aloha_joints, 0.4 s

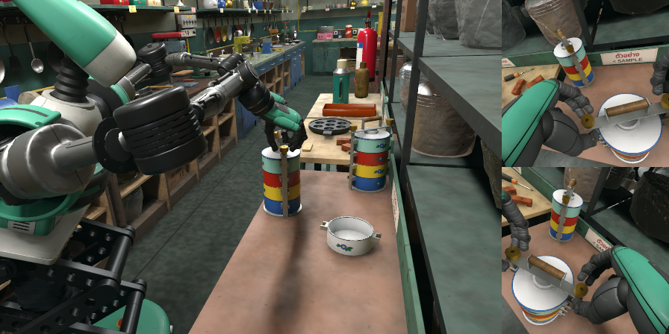R joints 131 32 -96 104 73 -65 85, 605 24 212, 0 30 -95, 100 0 0, 26, tips 15 26 124, 23 67 125, 6 67 125, -10 41 64, -22 40 58. L joints -30 123 62 113 83 -54 72, 612 153 210, 2 -31 -95, -99 -10 1, 26, tips 15 -26 125, 24 -67 125, 7 -68 125, -10 -41 64, -22 -39 58. Torso joints 69. Base. Camera 434 -803 507, 10 92 -38, 99 -13 -6
[-0.522, 2.147, 1.081, 1.972, 1.452, -0.951, 1.251, 0.28, 0.015, -0.026, 0.125, 0.024, -0.067, 0.125, 0.007, -0.068, 0.125, -0.010, -0.041, 0.064, -0.022, -0.039, 0.058, 2.289, 0.561, -1.669, 1.822, 1.273, -1.139, 1.482, 0.27, 0.015, 0.026, 0.124, 0.023, 0.067, 0.125, 0.006, 0.067, 0.125, -0.010, 0.041, 0.064, -0.022, 0.040, 0.058, 0.069, 0.000, 0.000, 0.000]

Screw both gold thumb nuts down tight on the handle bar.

[-0.444, 2.451, 1.046, 1.962, 1.351, -1.427, 2.216, 0.27, 0.015, -0.026, 0.125, 0.024, -0.067, 0.125, 0.007, -0.067, 0.125, -0.010, -0.040, 0.066, -0.021, -0.039, 0.059, 2.144, 0.594, -1.521, 1.592, 1.764, -1.000, 0.417, 0.28, 0.015, 0.026, 0.124, 0.024, 0.067, 0.125, 0.006, 0.068, 0.125, -0.010, 0.041, 0.066, -0.022, 0.040, 0.059, 0.065, 0.000, 0.000, 0.000]
